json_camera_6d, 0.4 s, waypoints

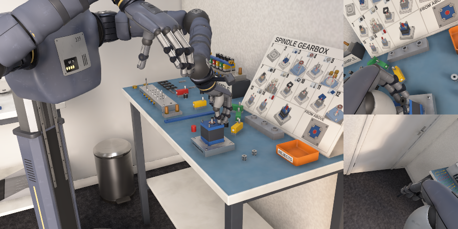R -15 -101 748, 5 92 38, 87 14 -47, 96, tips 15 -12 123, 21 106 124, 4 106 125, -13 107 122, -28 104 102. L 164 14 1169, 5 93 37, -67 31 -68, 7, tips 13 -35 124, 23 -57 125, 6 -57 125, -10 -43 56, -22 -41 51. Base. Camera 575, -5 -92 -38
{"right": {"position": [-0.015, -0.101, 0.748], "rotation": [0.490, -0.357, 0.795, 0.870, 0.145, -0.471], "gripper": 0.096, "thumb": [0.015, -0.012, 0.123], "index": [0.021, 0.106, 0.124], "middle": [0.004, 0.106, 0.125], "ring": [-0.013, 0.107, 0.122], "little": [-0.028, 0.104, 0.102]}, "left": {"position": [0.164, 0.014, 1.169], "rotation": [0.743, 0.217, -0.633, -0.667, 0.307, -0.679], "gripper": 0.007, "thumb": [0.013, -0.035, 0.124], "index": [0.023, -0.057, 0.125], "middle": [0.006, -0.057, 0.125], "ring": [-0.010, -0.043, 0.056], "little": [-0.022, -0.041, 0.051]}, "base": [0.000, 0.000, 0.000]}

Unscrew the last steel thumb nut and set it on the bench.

{"right": {"position": [-0.015, -0.100, 0.748], "rotation": [0.489, -0.358, 0.795, 0.870, 0.145, -0.471], "gripper": 0.096, "thumb": [0.015, -0.012, 0.123], "index": [0.021, 0.106, 0.124], "middle": [0.004, 0.106, 0.125], "ring": [-0.013, 0.107, 0.122], "little": [-0.028, 0.104, 0.102]}, "left": {"position": [0.164, 0.013, 1.169], "rotation": [0.968, 0.050, -0.246, -0.246, 0.385, -0.889], "gripper": 0.000, "thumb": [0.016, -0.046, 0.120], "index": [0.023, -0.052, 0.123], "middle": [0.006, -0.053, 0.123], "ring": [-0.010, -0.043, 0.056], "little": [-0.021, -0.041, 0.051]}, "base": [0.000, 0.000, 0.000]}
